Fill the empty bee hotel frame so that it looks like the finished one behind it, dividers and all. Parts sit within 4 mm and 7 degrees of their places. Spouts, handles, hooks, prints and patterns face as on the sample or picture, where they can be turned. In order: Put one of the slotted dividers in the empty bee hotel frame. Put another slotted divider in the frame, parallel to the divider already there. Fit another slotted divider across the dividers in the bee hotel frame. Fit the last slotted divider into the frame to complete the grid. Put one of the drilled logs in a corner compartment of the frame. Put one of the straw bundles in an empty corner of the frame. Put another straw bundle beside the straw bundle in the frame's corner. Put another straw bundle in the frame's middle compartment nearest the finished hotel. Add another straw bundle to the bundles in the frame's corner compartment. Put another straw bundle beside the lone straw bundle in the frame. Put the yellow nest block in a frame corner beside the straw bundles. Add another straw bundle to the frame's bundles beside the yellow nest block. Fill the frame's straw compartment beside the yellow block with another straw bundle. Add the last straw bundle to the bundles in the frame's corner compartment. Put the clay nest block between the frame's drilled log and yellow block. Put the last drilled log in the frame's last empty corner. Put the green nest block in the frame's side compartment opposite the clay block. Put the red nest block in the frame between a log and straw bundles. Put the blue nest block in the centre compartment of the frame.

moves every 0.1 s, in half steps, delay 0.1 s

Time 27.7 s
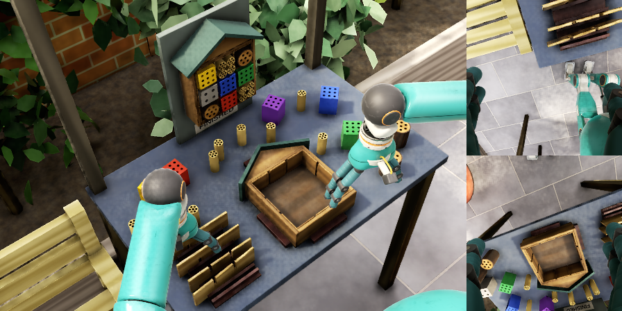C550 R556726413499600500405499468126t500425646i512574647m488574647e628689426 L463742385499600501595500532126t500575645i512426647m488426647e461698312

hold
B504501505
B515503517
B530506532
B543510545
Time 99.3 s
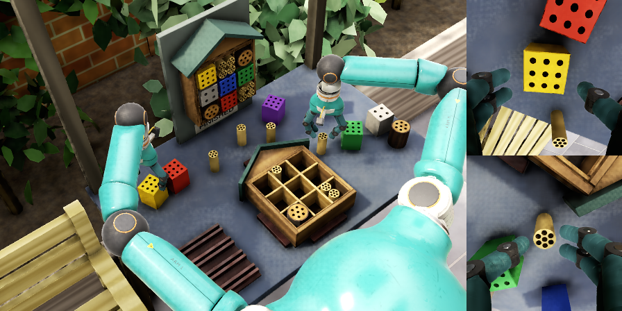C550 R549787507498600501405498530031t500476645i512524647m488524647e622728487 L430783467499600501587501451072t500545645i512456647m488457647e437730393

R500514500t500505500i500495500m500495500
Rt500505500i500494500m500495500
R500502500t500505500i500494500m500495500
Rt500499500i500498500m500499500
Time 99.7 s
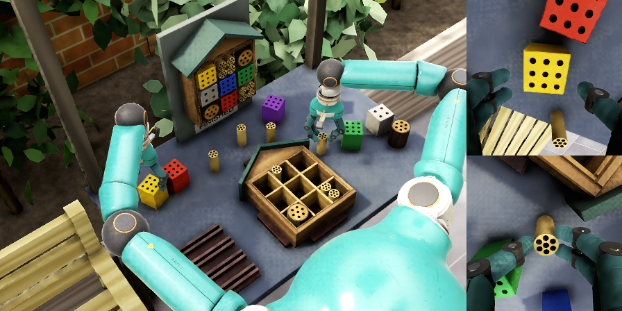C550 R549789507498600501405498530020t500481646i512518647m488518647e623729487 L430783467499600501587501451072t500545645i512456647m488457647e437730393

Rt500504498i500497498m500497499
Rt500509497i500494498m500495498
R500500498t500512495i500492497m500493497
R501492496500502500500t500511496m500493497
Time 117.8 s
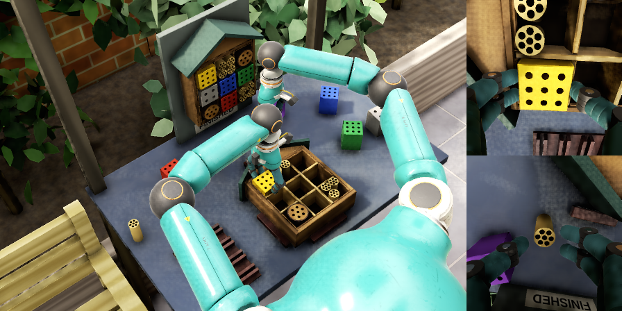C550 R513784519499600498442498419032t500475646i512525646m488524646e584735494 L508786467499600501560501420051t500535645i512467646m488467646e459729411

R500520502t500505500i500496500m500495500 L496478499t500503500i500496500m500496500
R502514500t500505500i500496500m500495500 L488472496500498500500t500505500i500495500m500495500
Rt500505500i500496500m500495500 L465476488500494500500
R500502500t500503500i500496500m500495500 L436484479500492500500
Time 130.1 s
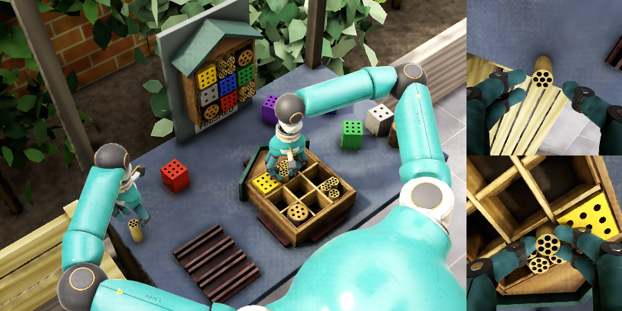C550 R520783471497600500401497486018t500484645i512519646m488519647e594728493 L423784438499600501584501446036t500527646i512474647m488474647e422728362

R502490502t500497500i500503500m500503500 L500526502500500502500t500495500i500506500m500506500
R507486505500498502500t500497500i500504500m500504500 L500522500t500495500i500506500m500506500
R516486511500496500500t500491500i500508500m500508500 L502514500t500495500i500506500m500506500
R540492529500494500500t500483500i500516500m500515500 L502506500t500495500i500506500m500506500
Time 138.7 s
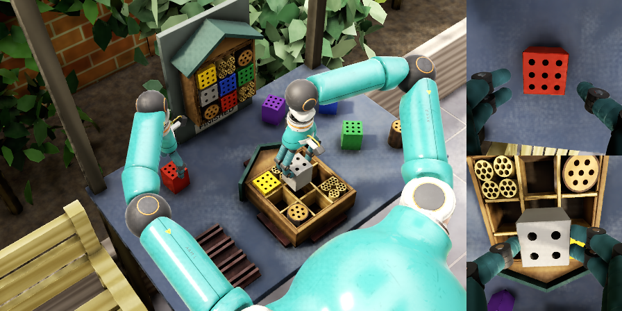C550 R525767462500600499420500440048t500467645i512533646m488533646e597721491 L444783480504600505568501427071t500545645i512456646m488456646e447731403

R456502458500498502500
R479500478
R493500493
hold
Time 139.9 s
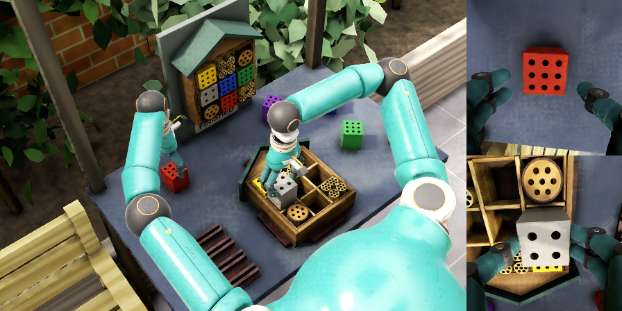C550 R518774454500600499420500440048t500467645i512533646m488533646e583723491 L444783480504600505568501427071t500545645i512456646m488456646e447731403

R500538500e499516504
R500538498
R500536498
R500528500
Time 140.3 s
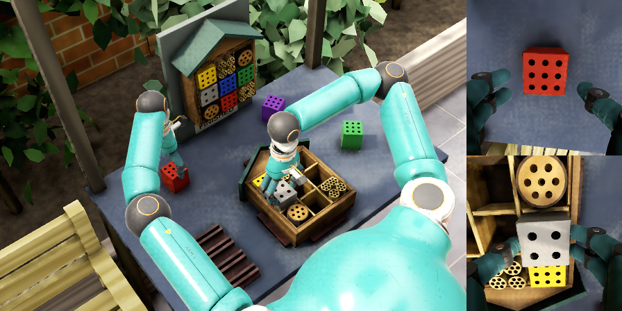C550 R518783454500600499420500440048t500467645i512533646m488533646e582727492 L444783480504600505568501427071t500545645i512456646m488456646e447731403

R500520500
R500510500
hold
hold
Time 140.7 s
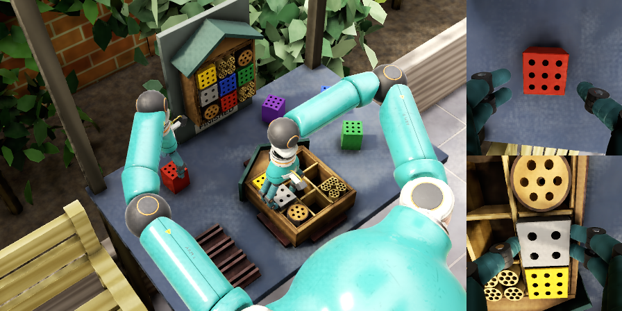C550 R518786454500600499420500440048t500467645i512533646m488533646e582729493 L444783480504600505568501427071t500545645i512456646m488456646e447731403

R502500500t500516496i500488497m500488498
Rt500505499i500496499m500496499
R500498500t500499500i500501500m500501500
Rt500498500i500502500m500502500
Rt500497500i500503500m500503500
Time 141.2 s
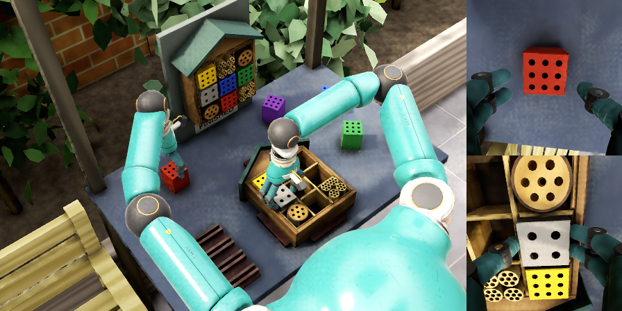C550 R518786454500600499420499440052t500465645i512534646m488534646e583729493 L444783480504600505568501427071t500545645i512456646m488456646e447731403

Rt500497500i500504500m500504500
Rt500491500i500509500m500511500
Rm500508500
Ri500505500
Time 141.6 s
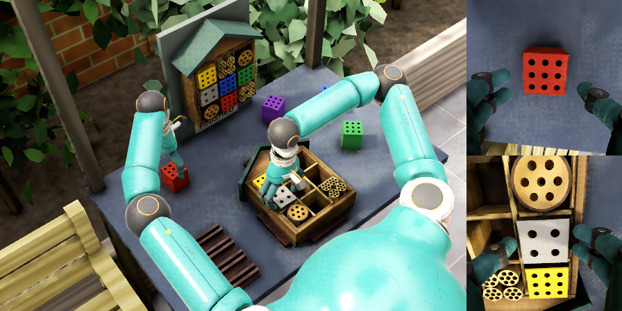C550 R518786454500600499420500440064t500459646i512540646m488541647e583729493 L444783480504600505568501427071t500545645i512456646m488456646e447731403

hold
hold
R500496500
R500492500
R500482500
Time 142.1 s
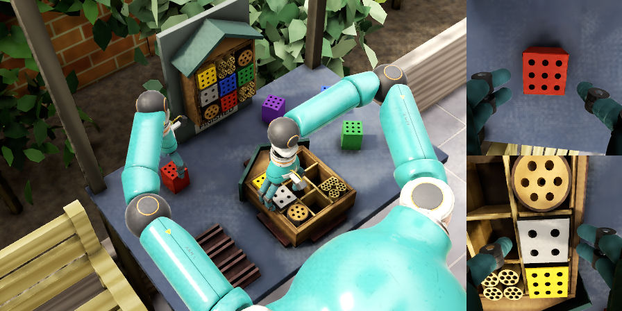C550 R518785454500600499420500440070t500456645i512543646m488543646e582729493 L444783480504600505568501427071t500545645i512456646m488456646e447731403

R504476503500498500500
R516480511500496500500
R535488524500494500500
R558494540500488500500
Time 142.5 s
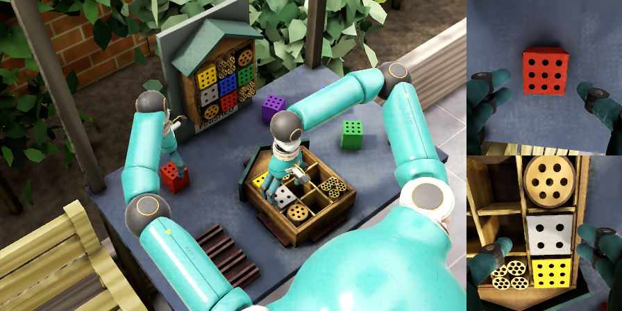C550 R520781455500600499421499438070t500456645i512543646m488544646e585727492 L444783480504600505568501427071t500545645i512456646m488456646e447731403

R580498554500484500500
R592500560500482500500e620492483
R597500565500480498500
R599500565500480498500
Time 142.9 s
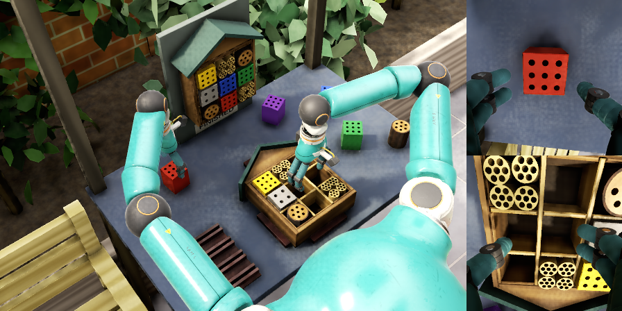C550 R538781468499600499430499429070t500456645i512543646m488544646e607726491 L444783480504600505568501427071t500545645i512456646m488456646e447731403

R599500565500480498500
R597498565500480500500
R595500564498480500500
R597500565500480498500
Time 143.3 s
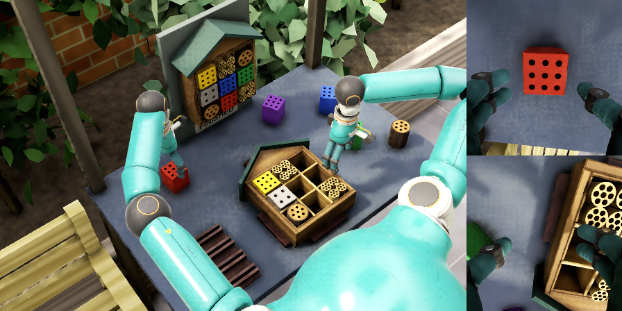C550 R560781482499600499441499419070t500456645i512543646m488544646e633724480 L444783480504600505568501427071t500545645i512456646m488456646e447731403

R597500565500478498500
R597500565500478500500
R595502564500480500500e543492448
R597504565500480500500
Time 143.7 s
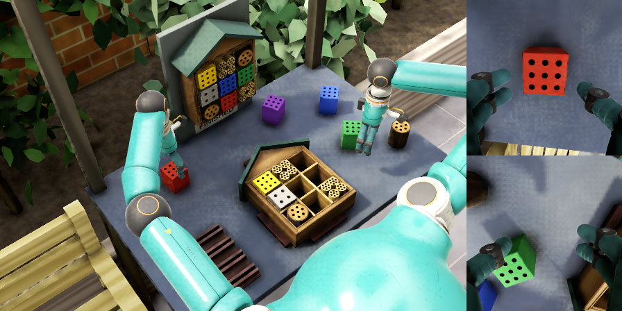C550 R581781497499600499454499411070t500456645i512543646m488544646e648720466 L444783480504600505568501427071t500545645i512456646m488456646e447731403

R595506564500480500500
R586506557500482498500
R569506546500484498500
R544504529502490498500
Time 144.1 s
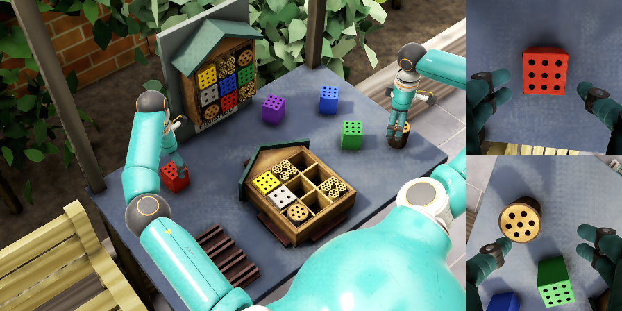C550 R601782511499600498467498406070t500456645i512543646m488544646e654719458 L444783480504600505568501427071t500545645i512456646m488456646e447731403

R522502516502494500500
R507500505500498500500
hold
hold
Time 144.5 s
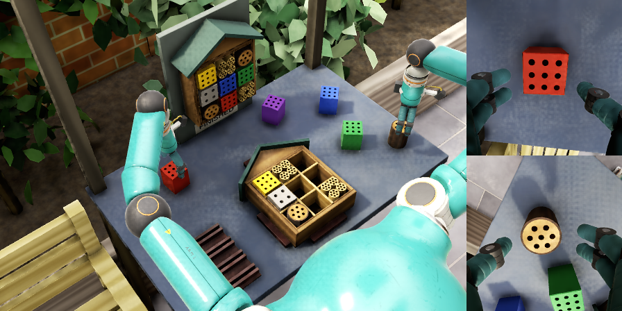C550 R606783514499600499471499404070t500456645i512543646m488544646e654718457 L444783480504600505568501427071t500545645i512456646m488456646e447731403

hold
R499508504500498500500t500505500i500495500m500495500
R497516508500494500500
R497524508t500505500i500495500m500495500
R499528506t500505500i500495500m500495500
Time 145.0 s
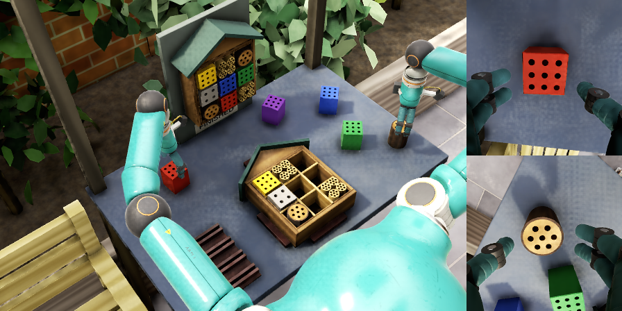C550 R605784514500600499472499404064t500459645i512540646m488540646e654718458 L444783480504600505568501427071t500545645i512456646m488456646e447731403

R500524502500498500500t500505500i500495500m500495500
R500516500t500505500i500495500m500495500
R500508500t500505500i500495500m500495500
Rt500505500i500495500m500495500
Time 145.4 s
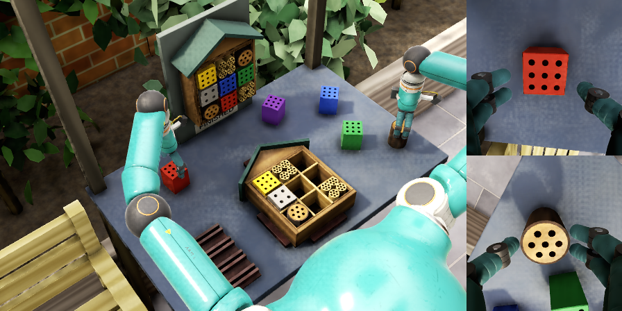C550 R605789515500600499474499403053t500465645i512535646m488535646e653719459 L444783480504600505568501427071t500545645i512456646m488456646e447731403

Rt500505500i500495500m500495500
Rt500503500i500498500m500498500
Rt500509498i500493499m500494499
R500498500t500516495i500488497m500488497
R496490499t500518495i500486497m500486497
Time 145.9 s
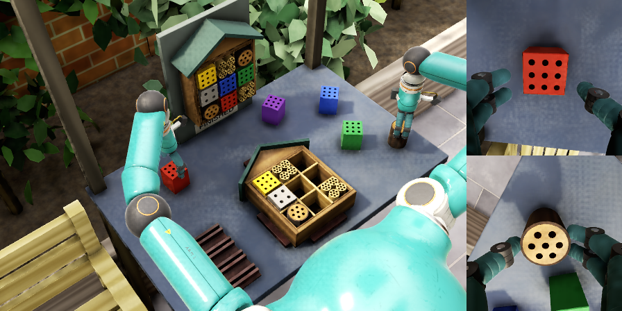C550 R605790515500600499474499403046t500469645i512531647m488532647e653719459 L444783480504600505568501427071t500545645i512456646m488456646e447731403

R488478496t500518495i500485497m500485497
R464452486500494500500
R435428473500490500500
R409420463500486500500
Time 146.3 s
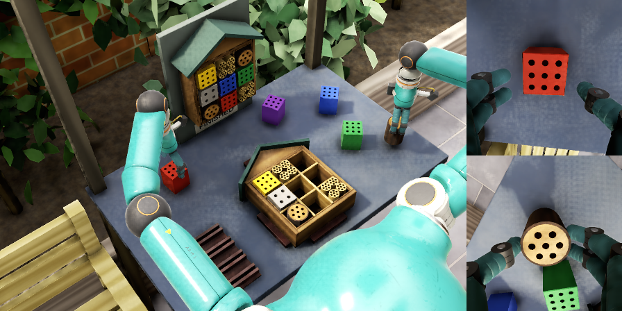C550 R599782513499600499477499403045t500469645i512531647m488531646e653719460 L444783480504600505568501427071t500545645i512456646m488456646e447731403

R393428458500484500500
R386452455500482500500
R384480453500482500500
R384494453500482500500e426512565
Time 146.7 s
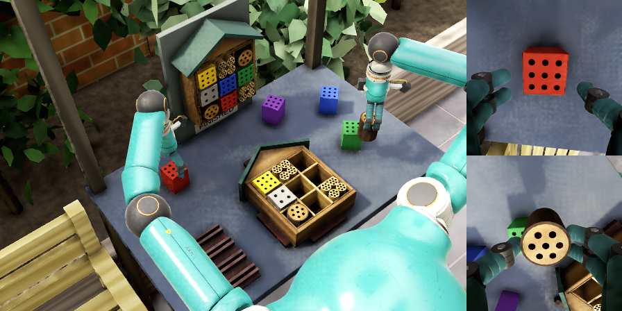C550 R576769503500600499489499401045t500469645i512531647m488531646e645721470 L444783480504600505568501427071t500545645i512456646m488456646e447731403

R384498455500482500500e417506561
R384500453498482500500
R386502453498482502500
R393500458500484502500
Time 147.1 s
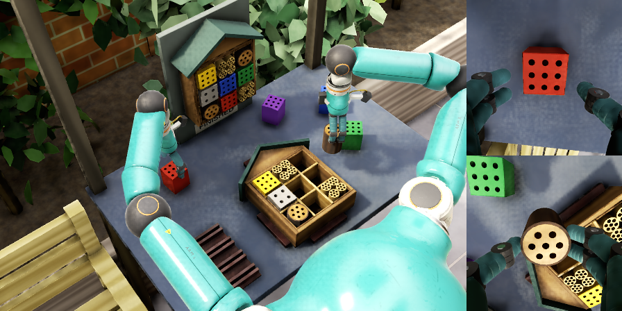C550 R550768492501600499503499400045t500469645i512531647m488531646e626723484 L444783480504600505568501427071t500545645i512456646m488456646e447731403

R411500463500486502500
R443500476500490502500
R472500487
R490500496
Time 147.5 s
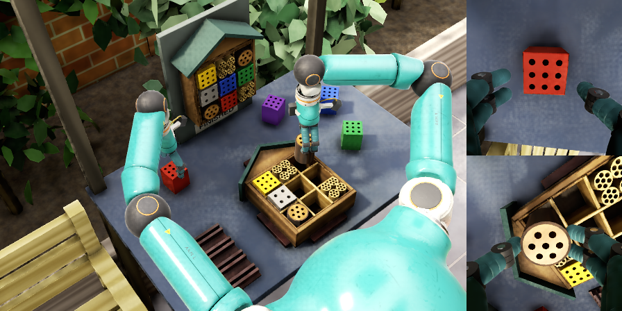C550 R533768485501600499512499401045t500469645i512531647m488531646e608725491 L444783480504600505568501427071t500545645i512456646m488456646e447731403

R498500500e500492498
hold
hold
R499506504498498500500
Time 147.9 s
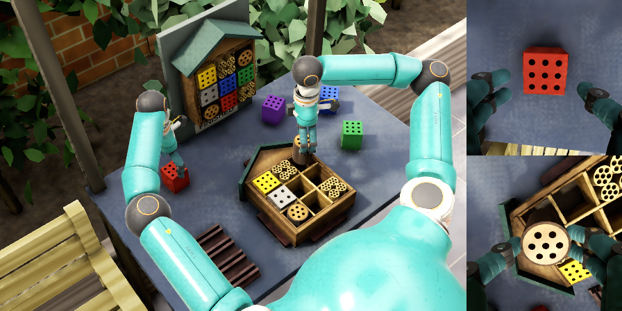C550 R533768485500600499512499401045t500469645i512531647m488531646e606724491 L444783480504600505568501427071t500545645i512456646m488456646e447731403

R499510506496496497500
R499516504
R500520500500500500500
R500522500
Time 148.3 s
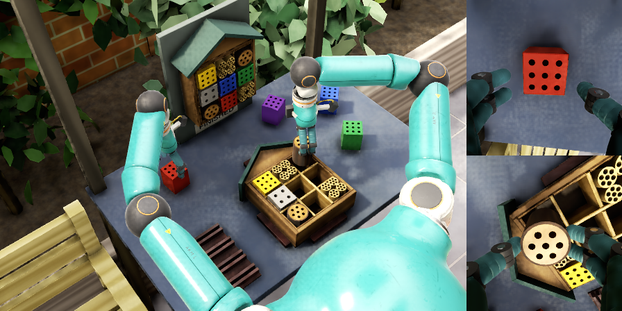C550 R533771486501600497514497401045t500469645i512531647m488531646e606725491 L444783480504600505568501427071t500545645i512456646m488456646e447731403

R500526500
R500532500
R500538500
R500538500
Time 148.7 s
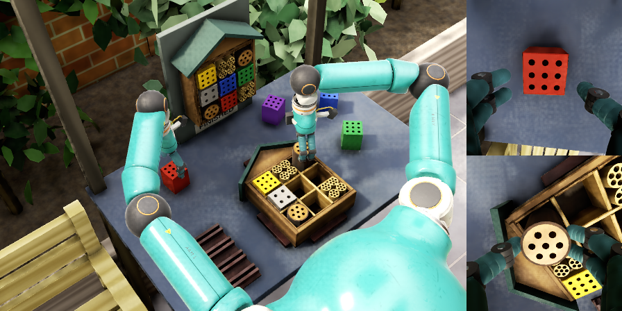C550 R532778486501600498514497401045t500469645i512531647m488531646e607728491 L444783480504600505568501427071t500545645i512456646m488456646e447731403

R500536500
R500530500
R500522500
R500510500
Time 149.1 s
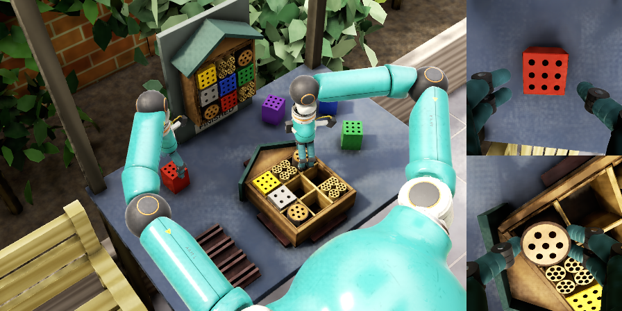C550 R532785486501600498514498401045t500469645i512531647m488531646e607731492 L444783480504600505568501427071t500545645i512456646m488456646e447731403

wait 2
R500500500t500513497i500489498m500489498
Rt500505499i500496499m500496499
Rt500499500i500501500m500501500
Rt500498500i500502500m500502500
Rt500496500i500503500m500503500
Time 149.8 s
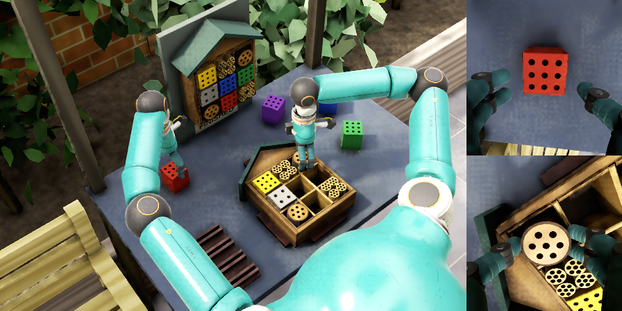C550 R532786486501600498514498401048t500468645i512533647m488533647e607732492 L444783480504600505568501427071t500545645i512456646m488456646e447731403

Rt500495500i500503500m500503500
Rt500486500i500511500m500511500
Rt500489500i500509500m500509500
Rt500492500
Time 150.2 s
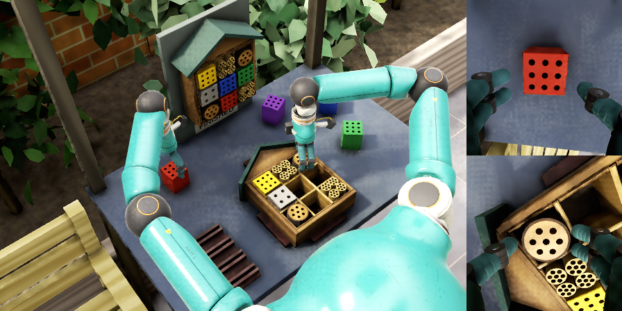C550 R532786486501600498514498401064t500459645i512540647m488540647e607732492 L444783480504600505568501427071t500545645i512456646m488456646e447731403

Rt500498500
hold
R500496500
R500490500
R500480500
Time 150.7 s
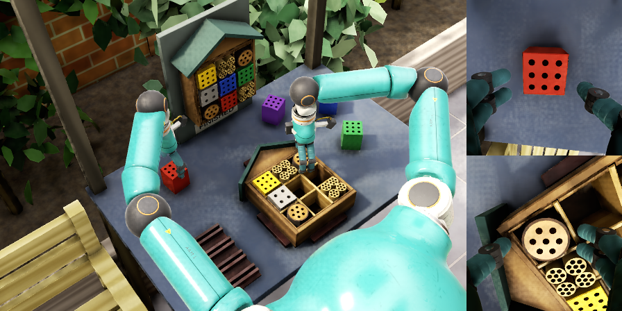C550 R532785486501600498514498401072t500455645i512543647m488544647e607732492 L444783480504600505568501427071t500545645i512456646m488456646e447731403

R502472500
R511474508500502500500
R523482518500504500500
R549492536500508500500
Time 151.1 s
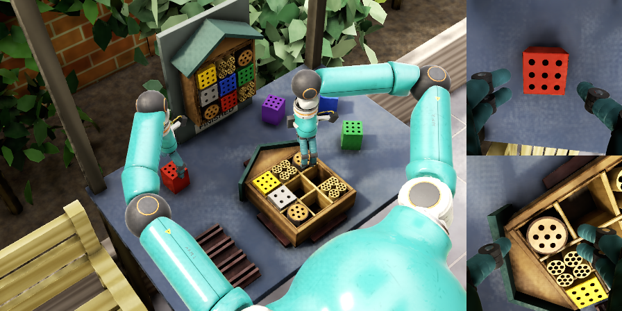C550 R534780487501600498513498401072t500455645i512543647m488544647e608730492 L444783480504600505568501427071t500545645i512456646m488456646e447731403

R572500554500512500500e567486477
R587504565502516500500
R594504570502516500500
R594508572500516500500
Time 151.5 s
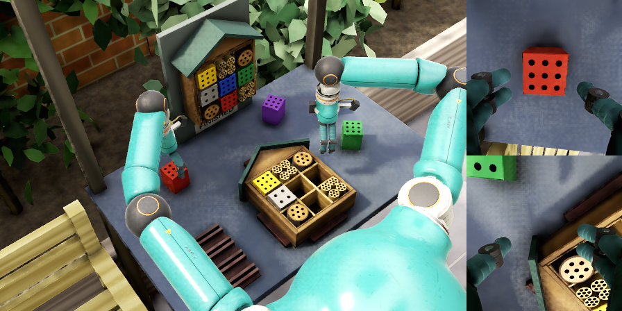C550 R553780502500600498501498400072t500455645i512543647m488544647e626727485 L444783480504600505568501427071t500545645i512456646m488456646e447731403

R588510567500516500500
R572510554502514498500
R552506541502510498500
R531504523
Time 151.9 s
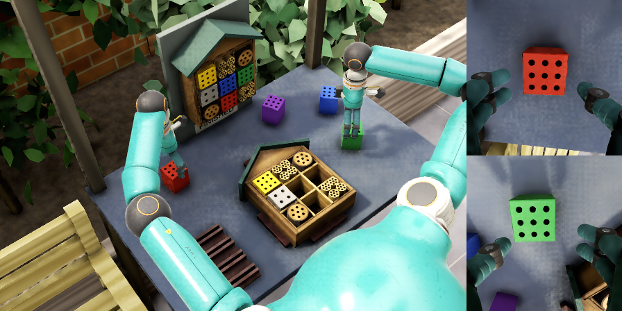C550 R568782513500600499491499400072t500455645i512543647m488544647e634726480 L444783480504600505568501427071t500545645i512456646m488456646e447731403

R513502508
R502502502
hold
hold
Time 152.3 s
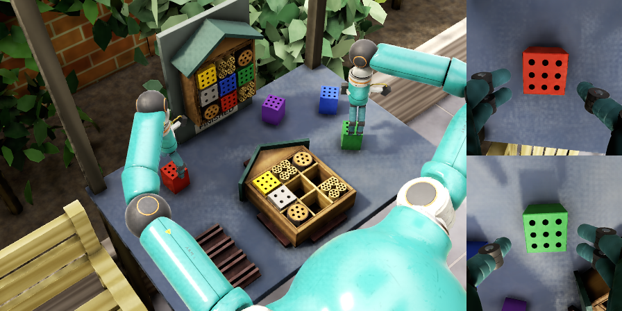C550 R571783516500600499490499400072t500455645i512543647m488544647e636726478 L444783480504600505568501427071t500545645i512456646m488456646e447731403

hold
R500508498t500505500i500495500m500495500
R501516496
R501522496500502500500t500505500i500495500m500495500
R500526498t500505500i500495500m500495500
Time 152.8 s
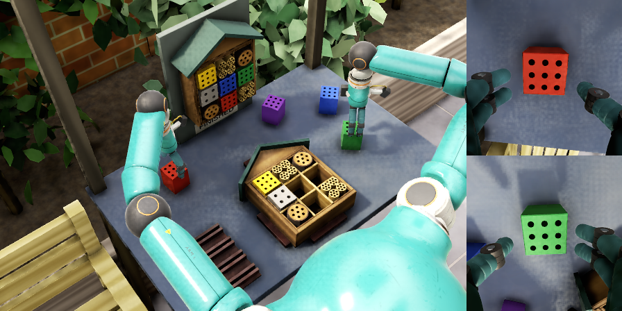C550 R571785515500600499490499400064t500459645i512540647m488540647e636726478 L444783480504600505568501427071t500545645i512456646m488456646e447731403

R502524500t500505500i500495500m500495500
R500516500t500505500i500495500m500495500
Rt500505500i500495500m500495500
R500502500t500505500i500495500m500495500
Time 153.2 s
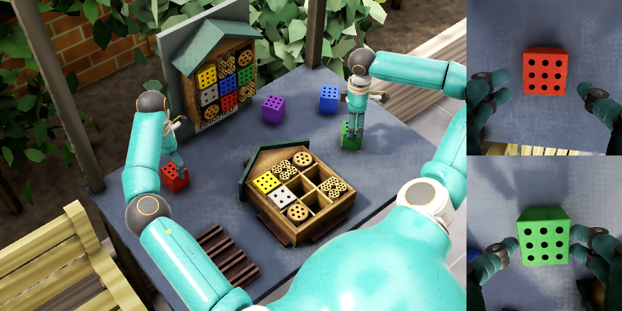C550 R571789515500600499490499401054t500464645i512535647m488535647e636727479 L444783480504600505568501427071t500545645i512456646m488456646e447731403

Rt500499500i500499500m500499500
Rt500506499i500495499m500495499
Rt500513497i500490498m500490498
R500500498t500519495i500486497m500486497
R495492493500504500500
R488480484500510500500t500518496i500485497m500486497
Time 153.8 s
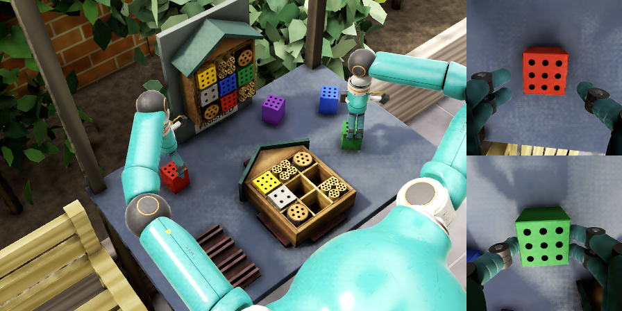C550 R571789515500600499489499401049t500467645i512532647m488532646e636727479 L444783480504600505568501427071t500545645i512456646m488456646e447731403

R470452461502522500500
R452426435502536500500
R439418415500548500500e474480512
R432424406500554500500e460482520
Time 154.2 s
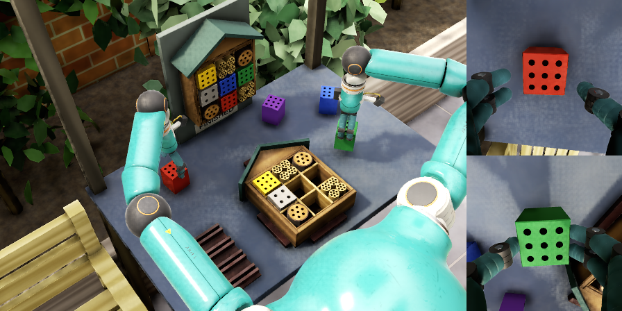C550 R563777504500600500469500405048t500467645i512532647m488532646e635725479 L444783480504600505568501427071t500545645i512456646m488456646e447731403

R429446401500556500500e449488526
R431474403498556500500
R435490412500552502500
R447498426500544502500
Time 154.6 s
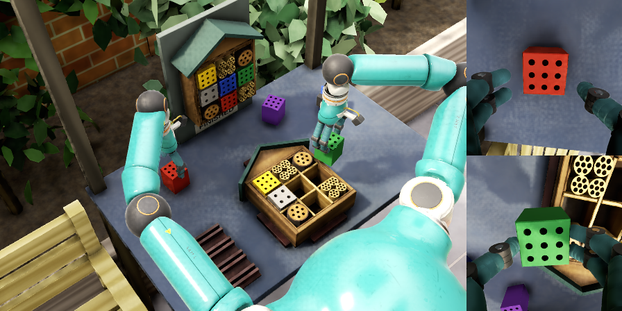C550 R548767482500600499433499426048t500467645i512532647m488532646e624722484 L444783480504600505568501427071t500545645i512456646m488456646e447731403

R467502454498528502500
R484504477498514500500
R495504493
R498504498
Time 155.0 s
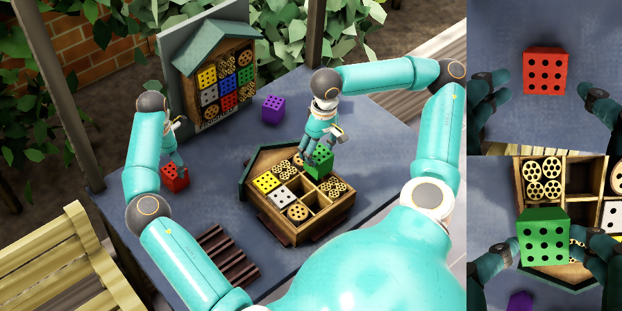C550 R542768473500600499421499439048t500467645i512532647m488532646e615722488 L444783480504600505568501427071t500545645i512456646m488456646e447731403

R500502500
hold
hold
R500504500498502502500
R500510500
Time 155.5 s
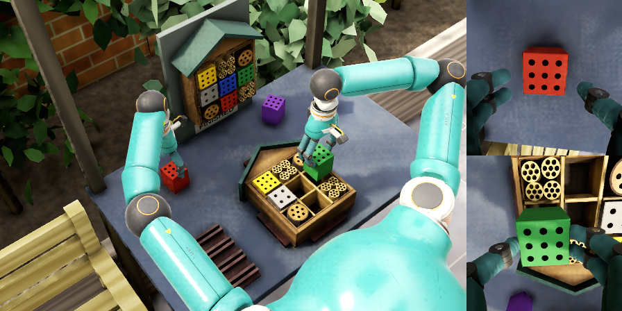C550 R542768473500600499421499439048t500467645i512532647m488532646e615722488 L444783480504600505568501427071t500545645i512456646m488456646e447731403

R500516500
R500520500
R500524500
R502526500
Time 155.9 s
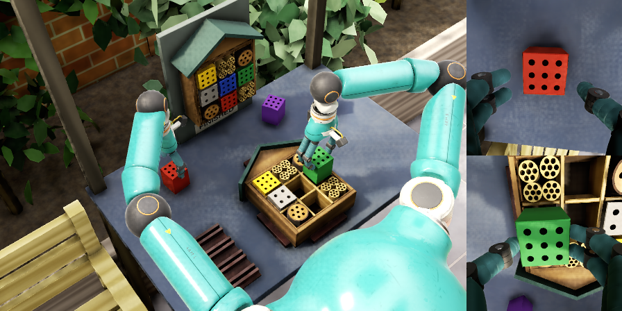C550 R541771473499600498420498440048t500467645i512532647m488532646e615723488 L444783480504600505568501427071t500545645i512456646m488456646e447731403

R502532500
R500538500
R500540500
R500538500e500504500
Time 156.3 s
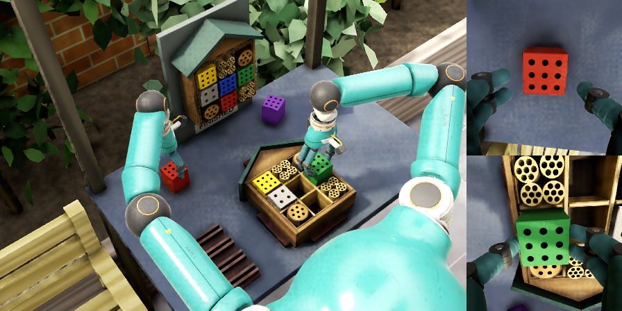C550 R542779473499600498420498440048t500467645i512532647m488532646e616726489 L444783480504600505568501427071t500545645i512456646m488456646e447731403

R500530500e500502500
R500520500
R500510500
hold
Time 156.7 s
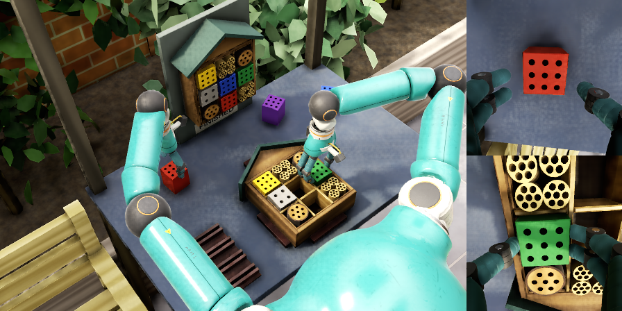C550 R542786473499600498420498440048t500467645i512532647m488532646e616728489 L444783480504600505568501427071t500545645i512456646m488456646e447731403

R500500500
hold
Rt500514497i500489498m500489498 Lt500496500i500504500m500504500
Rt500505499i500496499m500496499 L504506503t500495500i500505500m500505500
Rt500499500i500501500m500501500 L507514505500498500500t500495500i500505500m500505500
R500496500t500498500i500502500m500502500 L505524505t500495500i500505500m500505500
